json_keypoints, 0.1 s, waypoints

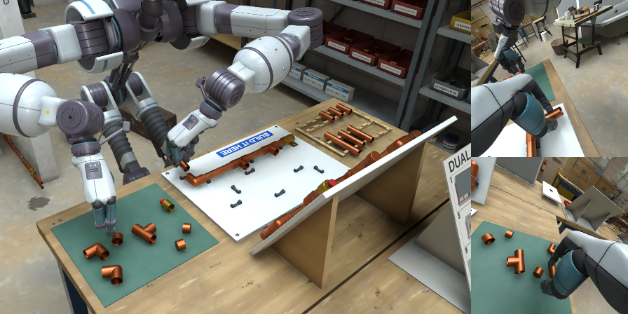R 715 -484 869, 0 1 -100, 92 -38 0, 21, tips 22 29 153, 23 87 155, 9 54 93. L 607 -197 863, -17 2 -99, -4 100 2, 6, tips 23 -39 153, 25 -75 154, 9 -56 78. Base. Camera 1481 -783 1607, -61 55 -57, 65 76 4
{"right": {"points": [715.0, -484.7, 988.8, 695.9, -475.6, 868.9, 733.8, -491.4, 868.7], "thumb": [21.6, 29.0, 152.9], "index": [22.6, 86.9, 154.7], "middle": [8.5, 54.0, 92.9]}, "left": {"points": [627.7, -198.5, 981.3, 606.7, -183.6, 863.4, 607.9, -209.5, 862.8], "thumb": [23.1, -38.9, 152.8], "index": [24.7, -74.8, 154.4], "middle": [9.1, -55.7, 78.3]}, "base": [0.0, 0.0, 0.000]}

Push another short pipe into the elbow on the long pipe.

{"right": {"points": [715.6, -484.1, 989.9, 696.6, -475.4, 870.0, 734.8, -491.1, 869.9], "thumb": [21.4, 28.6, 152.9], "index": [22.5, 86.6, 154.6], "middle": [8.5, 54.0, 93.1]}, "left": {"points": [628.4, -197.1, 965.9, 608.2, -186.1, 847.7, 609.2, -206.0, 847.4], "thumb": [24.5, -54.5, 148.2], "index": [26.9, -59.1, 149.2], "middle": [9.0, -55.8, 78.1]}, "base": [0.0, 0.2, 0.000]}
